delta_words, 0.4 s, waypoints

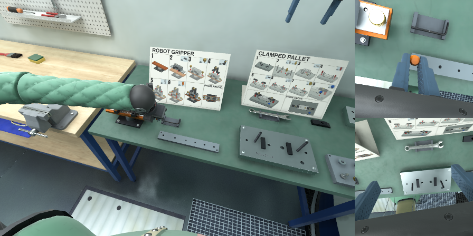R 463 228 657, 0 100 0, 99 0 -15, 110. L -93 560 477, 11 91 39, 96 0 -27, 14. Base. Head 8 49. Camera 1556, 0 76 64, 100 0 0

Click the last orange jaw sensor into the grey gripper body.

R left 1 L left 94 up 13 away 37 tipaway 0 close 14 B500500500 E500500
